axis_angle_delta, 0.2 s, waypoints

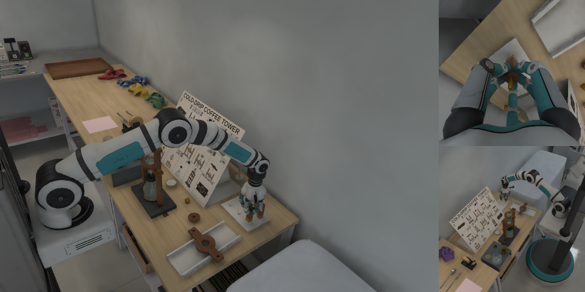R 729 -112 99, 0 0 -100, -2 100 0, 16, tips 0 -18 146, 16 -4 146, 7 14 145, -7 14 144, -16 -4 146. Base. Camera 35 -762 1012, 51 67 -54, 82 -57 6

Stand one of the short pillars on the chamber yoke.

position: -0.2 0.7 3.6; rotation: 0.16 0.99 0.02 0.1; gripper: 0.1; thumb: 0.0 2.6 -1.8; index: -3.4 0.8 -2.9; middle: -1.2 -3.0 -2.4; ring: 1.1 -2.9 -2.3; little: 3.5 0.9 -2.9
base: 0.0 0.0 0.0
